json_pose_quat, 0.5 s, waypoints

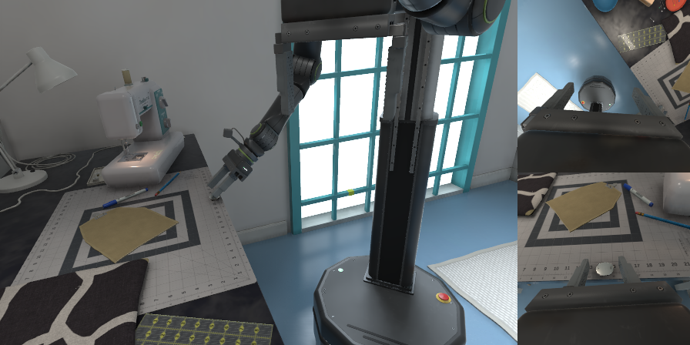R 312 -472 784, 58 -54 -61, -68 -74 0, 54. L 598 -42 1106, 0 0 -100, 0 -100 0, 110. Camera 969 60 1193, -79 -46 -41, -47 88 -7
{"right": {"position": [0.312, -0.472, 0.784], "rotation": [0.161, 0.837, -0.326, 0.409], "gripper": 0.054}, "left": {"position": [0.598, -0.042, 1.106], "rotation": [0.001, -1.000, -0.001, 0.001], "gripper": 0.110}}

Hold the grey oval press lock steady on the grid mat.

{"right": {"position": [0.313, -0.472, 0.763], "rotation": [0.156, 0.841, -0.317, 0.410]}, "left": {"rotation": [0.000, -1.000, -0.001, 0.001]}}
